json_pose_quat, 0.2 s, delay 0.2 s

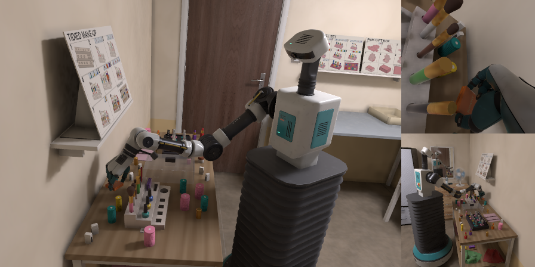R 679 -302 76, 13 -22 -97, 86 50 0, 32, tips 15 14 124, 15 78 125, 7 44 68, -10 40 60, -21 39 55. Base. Camera 931 701 751, -50 -78 -39, -86 51 8
{"arm": {"position": [0.679, -0.302, 0.076], "rotation": [0.114, 0.493, 0.860, -0.065], "gripper": 0.032, "thumb": [0.015, 0.014, 0.124], "index": [0.015, 0.078, 0.125], "middle": [0.007, 0.044, 0.068], "ring": [-0.010, 0.040, 0.060], "little": [-0.021, 0.039, 0.055]}, "base": [0.000, 0.000, 0.000]}

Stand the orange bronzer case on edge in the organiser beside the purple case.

{"arm": {"position": [0.648, -0.274, 0.171], "rotation": [0.112, 0.493, 0.860, -0.066], "gripper": 0.017, "thumb": [0.015, 0.027, 0.122], "index": [0.016, 0.064, 0.123], "middle": [0.007, 0.044, 0.064], "ring": [-0.010, 0.040, 0.058], "little": [-0.021, 0.040, 0.053]}}
